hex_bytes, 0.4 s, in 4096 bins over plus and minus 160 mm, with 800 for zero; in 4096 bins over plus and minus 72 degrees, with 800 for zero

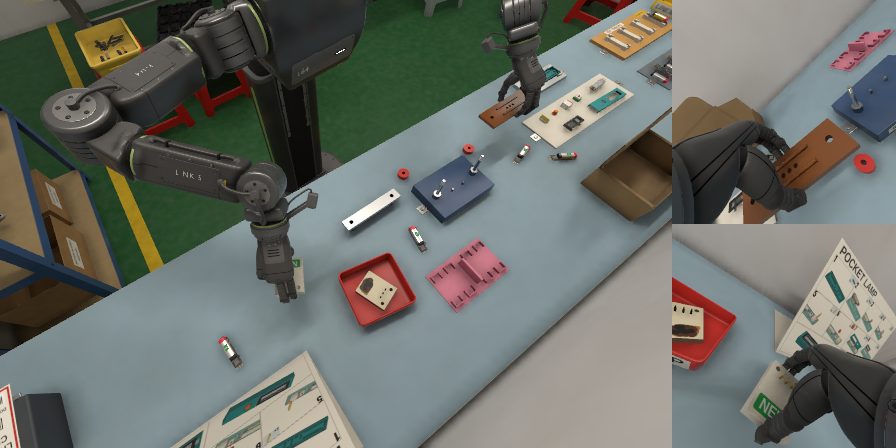R -99 589 188, 0 100 0, 11 0 -99, 68, tips 12 -3 105, 20 78 105, 5 78 105, -8 35 47, -18 34 43. L 426 547 609, 0 100 0, -57 0 82, 45, tips 12 -9 105, 20 -67 106, 5 -67 105, -9 -36 47, -18 -36 43. Base. Camera 675, -1 89 46, 100 1 0

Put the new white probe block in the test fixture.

C345E576180080C76056E8008008008008008008008008008008008008008008007FC800801800800800A05800800800800800800800800800800800800800800800800800800
